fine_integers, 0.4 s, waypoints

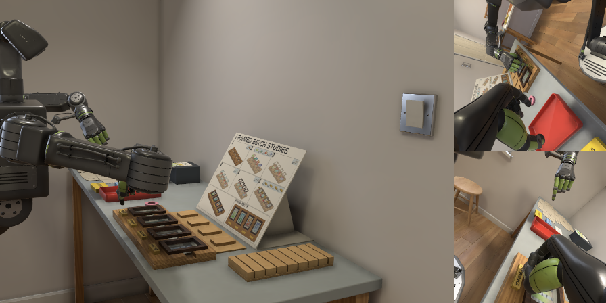R 325 11 63, -4 21 -98, -1 98 21, 0, tips 31 55 85, 16 55 126, 6 44 83, -10 41 80, -27 40 78. L 316 336 164, 42 -4 -91, 9 100 0, 38, tips 15 -11 125, 15 -82 125, 6 -44 74, -10 -41 66, -21 -39 60. Base. Camera -1 -1382 461, 43 89 -16, 90 -44 3
32539,1083,6260,180,-30883,-3264,0,3070,5541,8469,1635,5496,12632,575,4439,8293,-1011,4099,7965,-2730,4000,7765,31608,33613,16385,1155,27057,-268,3760,1527,-1057,12450,1512,-8245,12535,629,-4390,7440,-970,-4061,6629,-2140,-3916,5978,0,0,0

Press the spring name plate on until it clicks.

32560,1097,5901,117,-30933,-3258,0,2143,4480,8067,1752,4828,12413,601,4340,7421,-989,4018,6593,-2200,3823,6032,31617,33639,16375,1154,27057,-264,3777,1527,-1078,12445,1508,-8263,12535,630,-4391,7451,-971,-4061,6633,-2110,-3932,5966,-2,13,2
